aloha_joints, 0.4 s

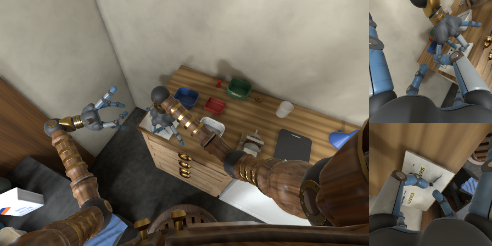R joints 15 21 -49 91 17 -102 -84, 621 -17 36, 4 3 -100, -51 86 1, 22, tips 0 -21 163, 146 0 157, 0 21 163, -146 0 157. L joints 6 13 18 86 78 -101 6, 665 164 196, 24 -96 -16, -97 -24 1, 24, tips 0 22 178, 146 0 158, 0 -21 179, -146 0 158. Torso joints 579. Base. Head -13 58. Camera 103 -14 910, 51 -12 -85, -22 -98 0
[0.102, 0.219, 0.315, 1.495, 1.363, -1.764, 0.107, 0.12, 0.000, 0.022, 0.178, 0.146, 0.000, 0.158, 0.000, -0.021, 0.179, -0.146, 0.000, 0.158, 0.265, 0.372, -0.859, 1.593, 0.288, -1.780, -1.469, 0.12, 0.000, -0.021, 0.163, 0.146, 0.000, 0.157, 0.000, 0.021, 0.163, -0.146, 0.000, 0.157, 0.579, 0.000, 0.000, 0.000, -0.222, 1.020]

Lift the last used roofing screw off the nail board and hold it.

[0.102, 0.219, 0.315, 1.495, 1.363, -1.763, 0.106, 0.12, 0.000, 0.022, 0.178, 0.146, 0.000, 0.158, 0.000, -0.022, 0.179, -0.146, 0.000, 0.158, 0.265, 0.362, -0.863, 1.577, 0.280, -1.757, -1.473, 0.12, 0.000, -0.021, 0.163, 0.146, 0.000, 0.157, 0.000, 0.021, 0.163, -0.146, 0.000, 0.157, 0.579, 0.000, 0.000, 0.000, -0.221, 1.020]
